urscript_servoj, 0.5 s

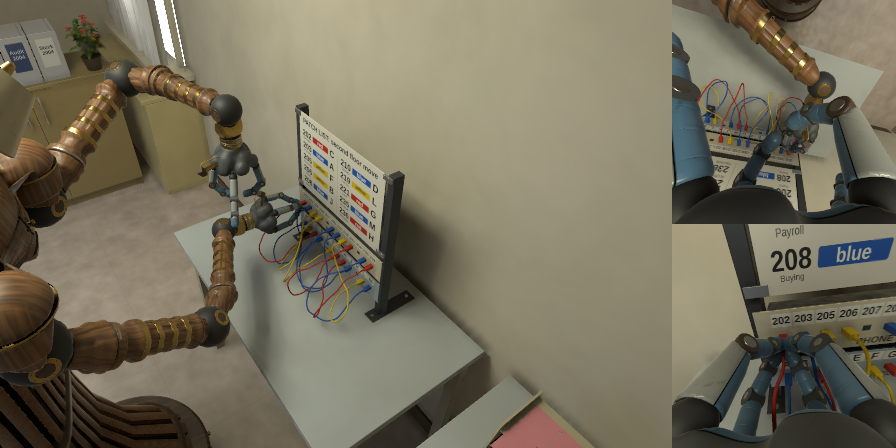R joints -19 49 -64 66 136 66 48, 818 344 985, 99 15 -5, 6 -63 -78, 2, tips 0 -10 178, 11 0 177, 1 11 178, -12 0 178. L joints 53 110 -80 115 112 -90 43, 589 203 1197, 0 0 -100, -94 34 0, 20, tips 0 20 163, 146 0 158, -1 -20 162, -145 0 158. Torso joints 323. Base. Camera 374 -921 2049, 33 68 -65, 91 -42 2
servoj([-0.3339, 0.8508, -1.1179, 1.1535, 2.3769, 1.1531, 0.8358]) # right
rq_move(253) # right
set_thumb([0.000, -0.010, 0.178]) # right
set_index([0.011, 0.000, 0.177]) # right
set_middle([0.001, 0.011, 0.178]) # right
set_ring([-0.012, 0.000, 0.178]) # right
servoj([0.9288, 1.9275, -1.3929, 1.9985, 1.9604, -1.5784, 0.7535]) # left
rq_move(229) # left
set_thumb([0.000, 0.020, 0.163]) # left
set_index([0.146, 0.000, 0.158]) # left
set_middle([-0.001, -0.020, 0.162]) # left
set_ring([-0.145, 0.000, 0.158]) # left
set_torso([0.323])
set_base([0.000, 0.000, 0.0000])

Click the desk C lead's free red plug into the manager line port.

servoj([-0.3325, 0.8483, -1.1190, 1.1580, 2.3753, 1.1561, 0.8342]) # right
rq_move(218) # right
set_thumb([0.000, -0.025, 0.179]) # right
set_index([0.024, 0.000, 0.179]) # right
set_middle([0.000, 0.025, 0.179]) # right
set_ring([-0.025, 0.000, 0.179]) # right
servoj([0.9288, 1.9282, -1.3922, 1.9994, 1.9609, -1.5784, 0.7545]) # left
set_middle([-0.001, -0.020, 0.163]) # left
